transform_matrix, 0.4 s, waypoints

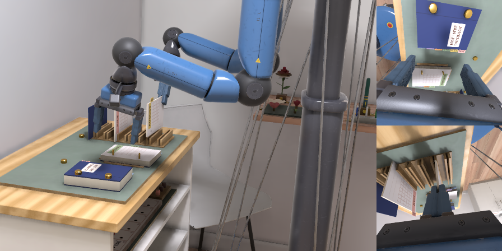R 383 -152 991, 4 51 -86, -99 11 2, 4. L 418 245 992, 17 -16 -97, 98 -8 19, 94. Base. Camera 11 1573 1412, 16 -95 -27, -98 -17 4
right matrix: -0.101 -0.994 0.040 0.383 -0.851 0.107 0.513 -0.152 -0.515 0.018 -0.857 0.991; gripper: 0.004
left matrix: 0.111 0.979 0.173 0.418 0.984 -0.083 -0.160 0.245 -0.142 0.188 -0.972 0.992; gripper: 0.094
base: 0.000 0.000 0.000

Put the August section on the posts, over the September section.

right matrix: -0.297 -0.955 0.021 0.363 -0.732 0.241 0.638 -0.123 -0.614 0.174 -0.770 1.024; gripper: 0.000
